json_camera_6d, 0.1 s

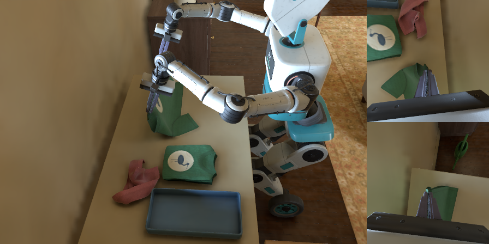R -114 -339 1530, -29 64 71, 95 26 16, 4. L -143 -54 1254, -30 65 70, -95 -26 -17, 4. Base. Camera 1790, -5 -70 -72
{"right": {"position": [-0.114, -0.339, 1.530], "rotation": [0.083, -0.721, 0.688, 0.953, 0.259, 0.157], "gripper": 0.004}, "left": {"position": [-0.143, -0.054, 1.254], "rotation": [-0.076, 0.716, -0.694, -0.951, -0.261, -0.165], "gripper": 0.004}, "base": [0.000, 0.000, 0.000]}

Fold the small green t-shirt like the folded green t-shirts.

{"right": {"position": [-0.124, -0.361, 1.507], "rotation": [0.082, -0.722, 0.687, 0.924, 0.313, 0.218], "gripper": 0.001}, "left": {"position": [-0.153, -0.075, 1.230], "rotation": [-0.075, 0.715, -0.695, -0.919, -0.321, -0.230], "gripper": 0.000}, "base": [0.000, 0.000, 0.000]}
